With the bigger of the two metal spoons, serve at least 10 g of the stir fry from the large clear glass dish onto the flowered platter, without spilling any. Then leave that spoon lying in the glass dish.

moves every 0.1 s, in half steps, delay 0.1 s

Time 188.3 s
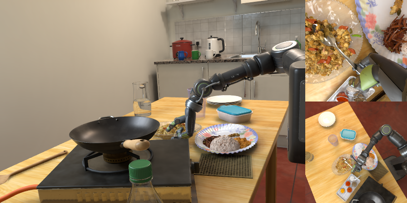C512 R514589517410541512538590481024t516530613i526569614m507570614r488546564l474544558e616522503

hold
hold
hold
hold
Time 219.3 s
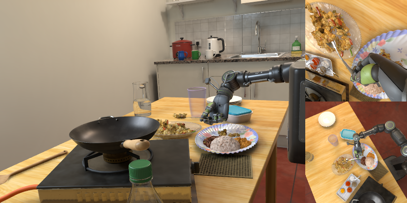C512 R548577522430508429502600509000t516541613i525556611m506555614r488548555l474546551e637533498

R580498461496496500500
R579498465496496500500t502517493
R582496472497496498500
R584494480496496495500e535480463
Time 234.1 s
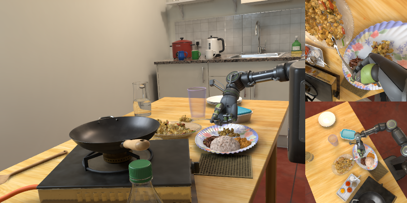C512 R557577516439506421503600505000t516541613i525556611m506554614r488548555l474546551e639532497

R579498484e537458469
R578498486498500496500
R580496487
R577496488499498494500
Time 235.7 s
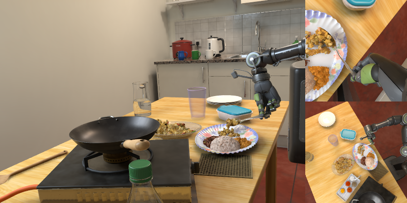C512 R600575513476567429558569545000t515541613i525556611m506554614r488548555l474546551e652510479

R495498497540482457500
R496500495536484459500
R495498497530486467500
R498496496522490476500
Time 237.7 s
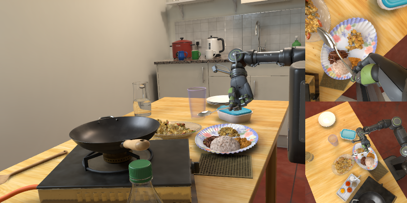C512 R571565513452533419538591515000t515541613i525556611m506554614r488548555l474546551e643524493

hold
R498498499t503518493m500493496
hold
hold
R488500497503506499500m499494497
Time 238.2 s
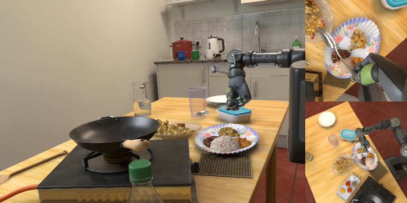C512 R569565514451531418536592513000t515541613i525556611m507554614r488548555l474546551e642526494

R474504493504514498500e502512501
R447510487508524495500e497520505
R425516483512534493500e488522511
R406522483514542490500e480524516
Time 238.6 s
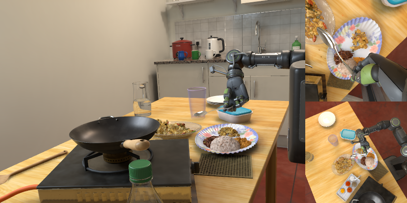C512 R564566513445533423538591512000t515541613i525556611m508554614r488548555l474546551e642528495

R397524484515546491500
R392526487515546491500
R388526493515548491500
R386528496514548490500
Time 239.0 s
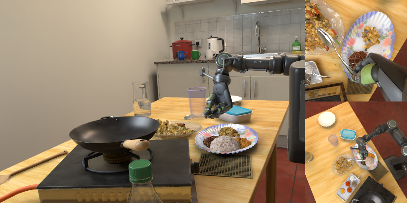C512 R545571510429544445547588509000t515541613i525556611m508554614r488548555l474546551e636532498

R386530500515548491500
R398536508514544490500
R412538515512538493500
R443544523508526495500
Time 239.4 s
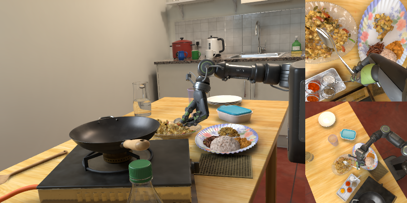C512 R527576511420551469554584502000t515541613i525556611m508554614r488548555l474546551e621540503

R468546527507514497500
R489544524504506498500
R497536515
R500524507
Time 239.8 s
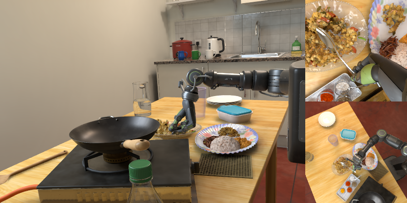C512 R516585516418555483556583498000t515541613i525556611m508554614r488548555l474546551e612543504

R502514501t504518493
hold
hold
hold
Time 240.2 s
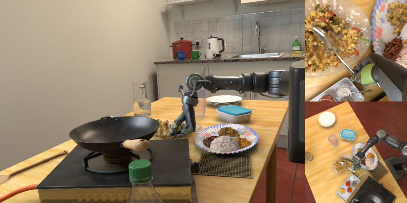C512 R516589517418555484556583498000t516541613i525555611m508555614r488548555l474546551e612544504

hold
hold
hold
hold
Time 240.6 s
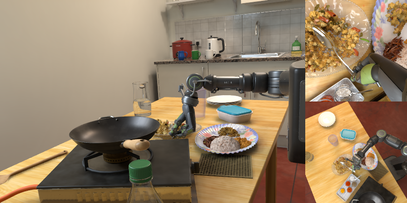C512 R516589517418555484556583498000t516541613i525555611m508555614r488548555l474546551e612544504

hold
hold
hold
Ri499495498m498492496
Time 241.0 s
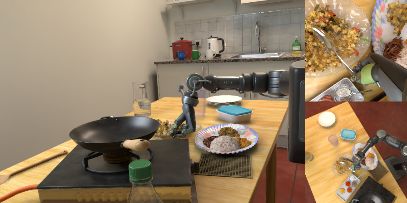C512 R516589517418555484556583498000t516541613i525555611m508555614r488548555l474546551e612544504

hold
hold
hold
hold
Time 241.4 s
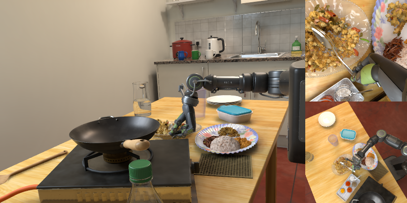C512 R516589517418555484556583498000t516541613i525554611m508555614r488548555l474546551e612544504

Rt503513495i499497499m499494497
Rt501504499i500499500m500498499
Rt500499500i500501500m500501500
Rt500499500i500502501m500502500
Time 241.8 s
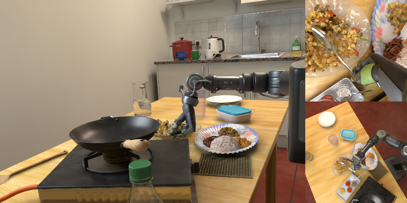C512 R516589517418555484556583498000t516540613i525555611m508555614r488548555l474546551e612544504

Rt500499500m500502500
Rt500499499i500503501m500503500
Rt500495499i501509502m500508500r500500501l500500501
Rt501491499i501514503m500510500r500500503l500499502
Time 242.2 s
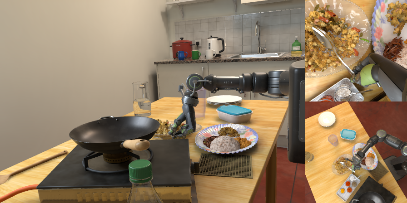C512 R516589517418555484556583498002t516538614i525556611m508557614r488548555l474546551e612544504

Rt501494500i500511502m499508500r500499503l501498503
Rt500498500i500506501r500499506l500499504
Rr500500504
Rr500499504l500500503
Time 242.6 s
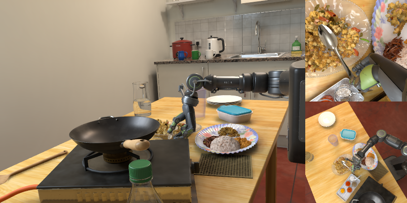C512 R516589517418555484556583498019t516532613i525567613m507566614r488547558l474544554e612544504

R501496498r500500503l500500503
R506494499
R513488499t500499500i500501500m500501500
R521482497
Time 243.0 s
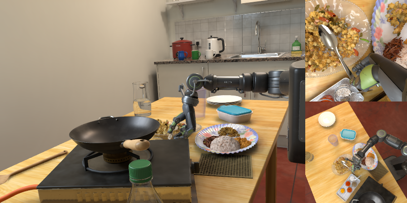C512 R516589517418555484556583498018t516533613i525567613m507567614r488546563l474544558e613544504

R525472497i500502500m500502500
R525460497
R521446497t500497501i500506501m500504501
R516434494t500496501
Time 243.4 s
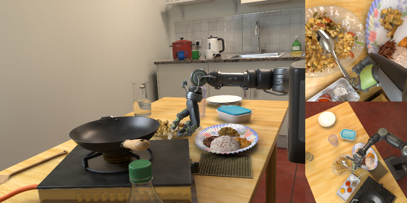C512 R520584517418555484556583498019t516532613i525565613m507568614r488547563l474544558e617542504

R515424491t500497500m500503500
R518418487t500493500i500509501m500507500
R520418484t500499500i500503500m500501500
R517434485t500494500i500507500m500506500
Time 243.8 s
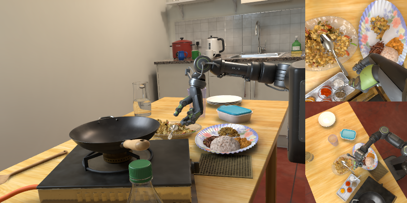C512 R523573516418555484556583498026t516529613i525570614m507571614r488547563l474544558e619538504

R512452489t500494500i500506500m500506500
R504474493
hold
hold
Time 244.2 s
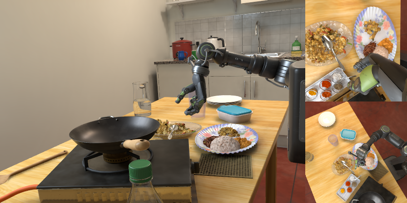C512 R526561514418555484556583498041t516522613i525579614m507579615r488547563l474544558e620536504

hold
hold
hold
hold
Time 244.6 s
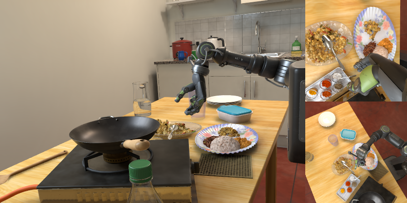C512 R526561514418555484556583498043t516521613i525580614m507580614r488547563l474544558e620536504

hold
hold
hold
hold
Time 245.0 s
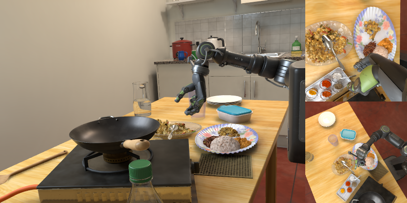C512 R526561514418555484556583498044t516521613i525580614m507580614r488547563l474544558e620536504

hold
hold
hold
hold
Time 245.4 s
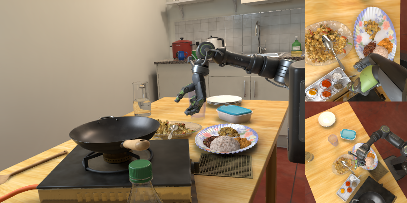C512 R526561514418555484556583498044t516521613i525580614m507580614r488547563l474544558e620536504

hold
hold
hold
hold
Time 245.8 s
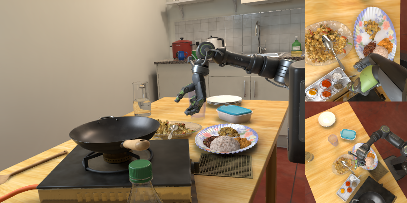C512 R526561514418555484556583498044t516521613i525580614m507580614r488547563l474544558e620536504

done
